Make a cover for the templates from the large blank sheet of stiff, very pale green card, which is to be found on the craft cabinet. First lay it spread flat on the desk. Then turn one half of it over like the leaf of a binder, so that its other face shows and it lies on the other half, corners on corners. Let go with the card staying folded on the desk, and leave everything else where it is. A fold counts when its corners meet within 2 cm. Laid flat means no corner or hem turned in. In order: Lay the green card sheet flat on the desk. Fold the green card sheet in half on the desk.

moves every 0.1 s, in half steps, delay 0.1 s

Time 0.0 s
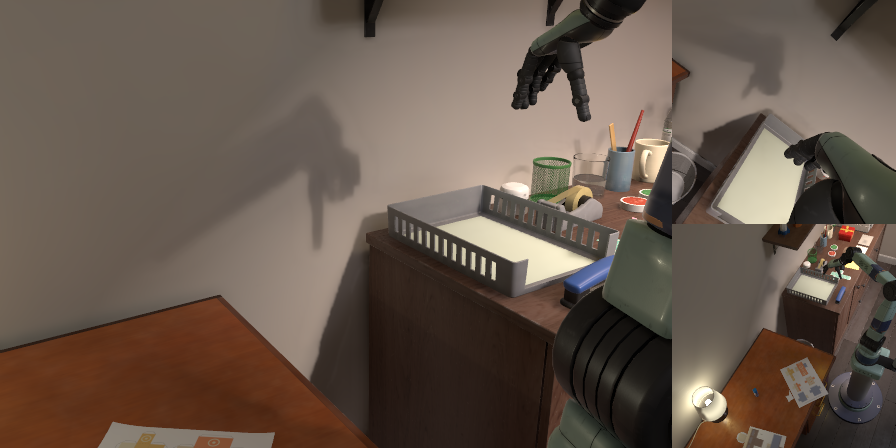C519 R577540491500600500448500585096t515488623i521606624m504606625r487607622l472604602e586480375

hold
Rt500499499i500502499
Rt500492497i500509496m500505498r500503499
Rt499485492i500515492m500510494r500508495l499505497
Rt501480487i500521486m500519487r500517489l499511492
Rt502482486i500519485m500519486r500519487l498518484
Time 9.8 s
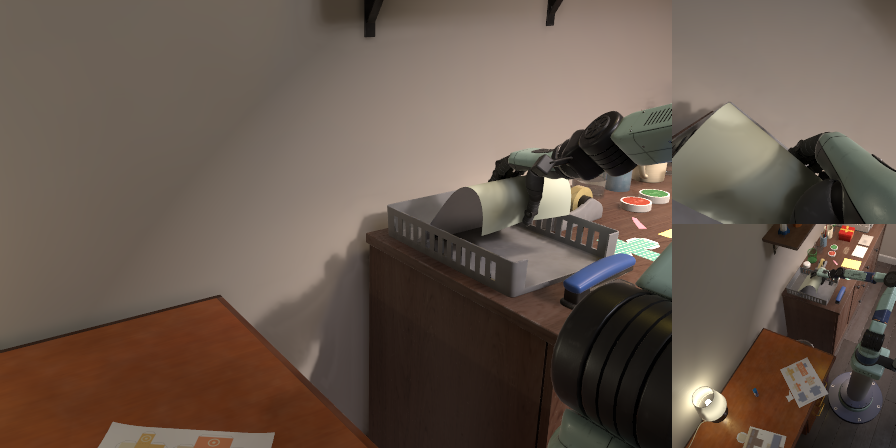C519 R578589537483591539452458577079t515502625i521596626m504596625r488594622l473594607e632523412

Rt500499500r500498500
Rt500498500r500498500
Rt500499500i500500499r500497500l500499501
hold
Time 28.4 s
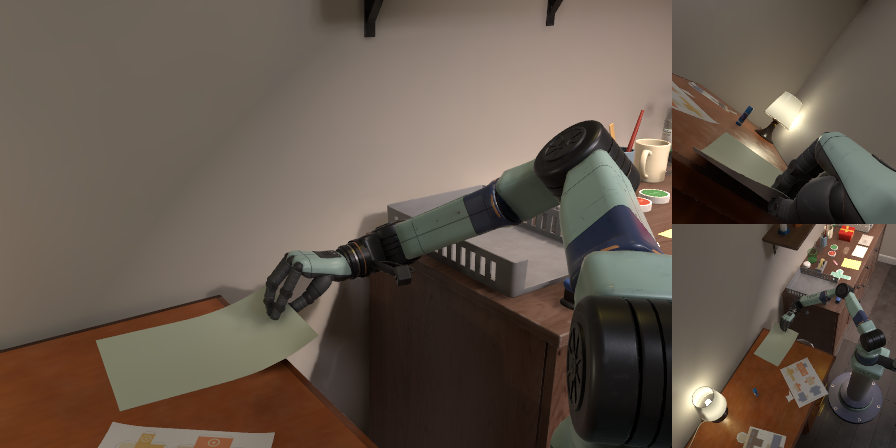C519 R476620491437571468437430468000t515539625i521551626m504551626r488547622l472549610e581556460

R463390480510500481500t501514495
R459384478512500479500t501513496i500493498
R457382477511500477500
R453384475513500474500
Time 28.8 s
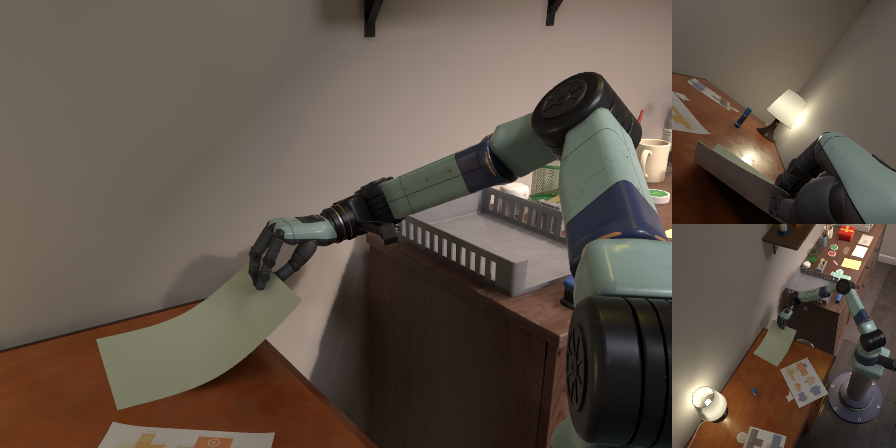C519 R471604488445578472430438464000t515538625i521551626m504551626r488547622l472549610e578540457

R449384474515500472500
R446386472516500468500
R444386470518500466500
R440390469518500464500
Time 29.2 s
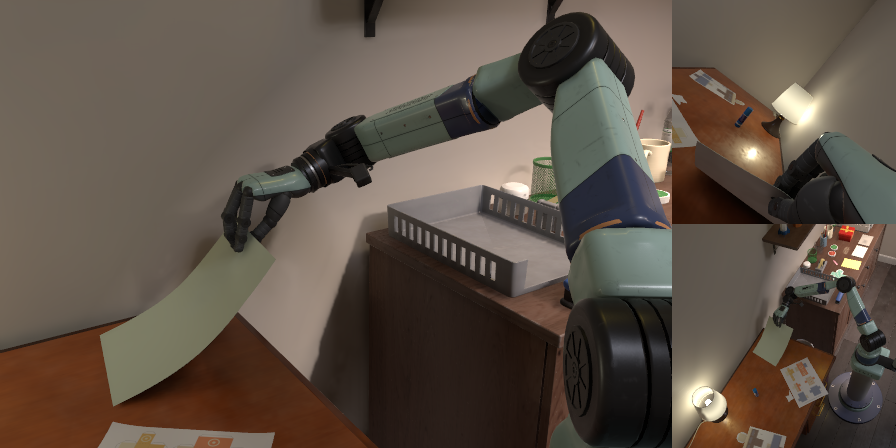C519 R463587484458588478422453460000t515538626i521550626m504551626r488547622l472549610e570523449

R436394465520500463500
R427406462520500463500
R421418457522500461500
R414434455523500459500
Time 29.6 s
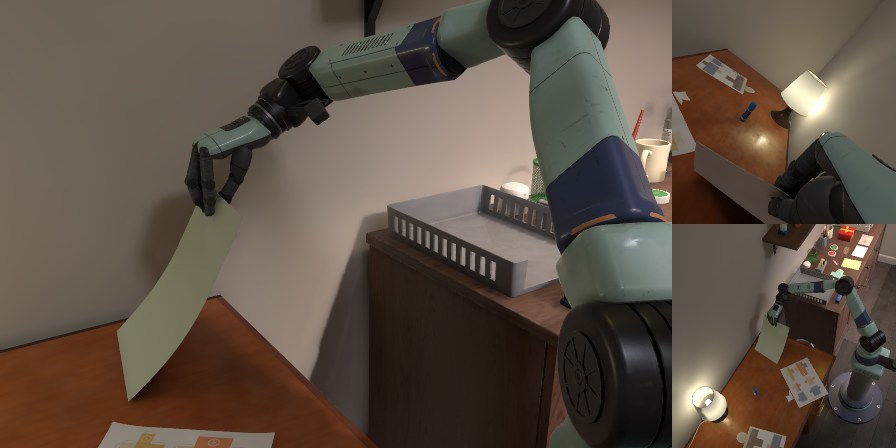C519 R454571479477596488414474456000t515538626i521550626m504551626r488547622l472549610e558509439

R416450455523500457500
R421468459523500457500
R431482464523500455500
R440496469523500455500
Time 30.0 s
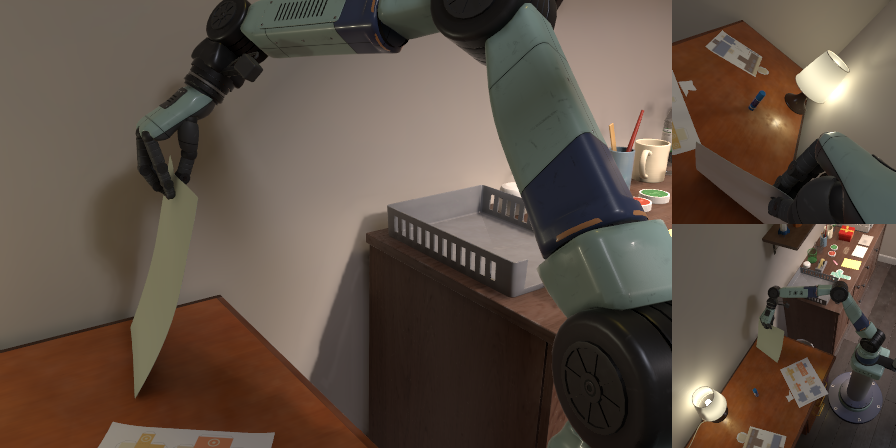C519 R442563473500600500411499454000t515538626i521550626m504551626r488547622l472549610e541504431

R449504474523502455500
R455512477525500457500
R462520480525500457500
R466526482525500457500
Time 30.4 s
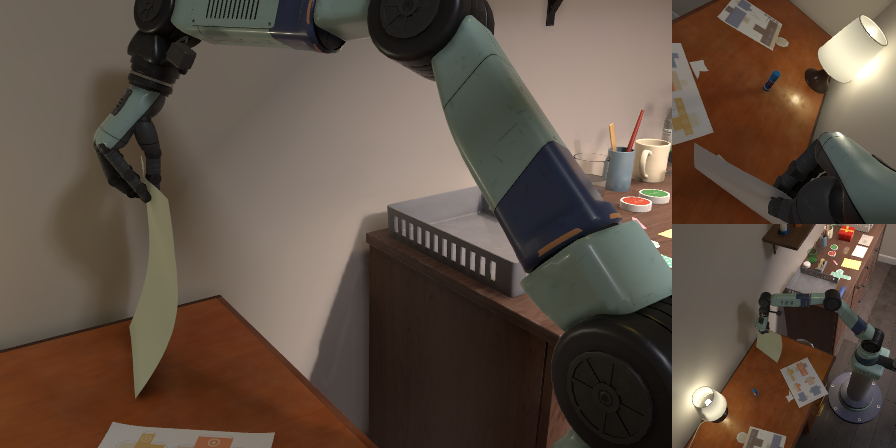C519 R435564470521597510414523455000t515538626i521550626m504551626r488547622l472549610e525507426

R470532485523500457500
R474534487523500455500
R479540488523500455500
R481544488523500455500
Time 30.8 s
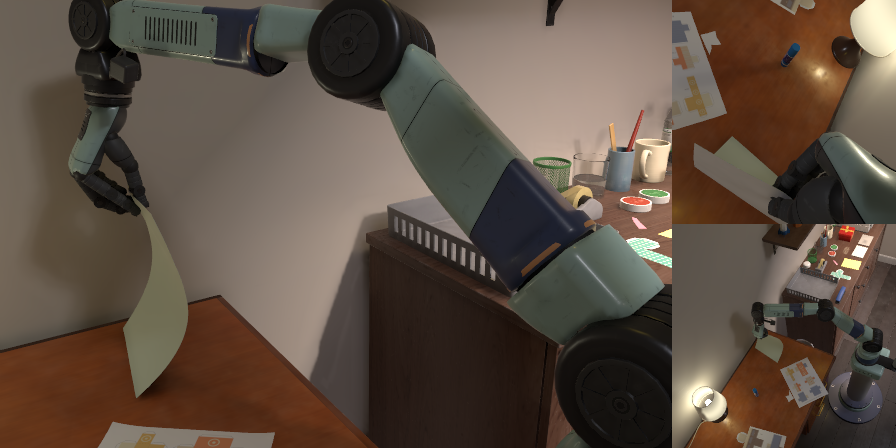C519 R431568468545586523424551461000t515538625i521550626m504551626r488547622l472549610e510514421

R483548490523500457500
R483552490522500459500
R485556492522500459500
R487558491518500466500t501512496i499495498m500498499r500501500
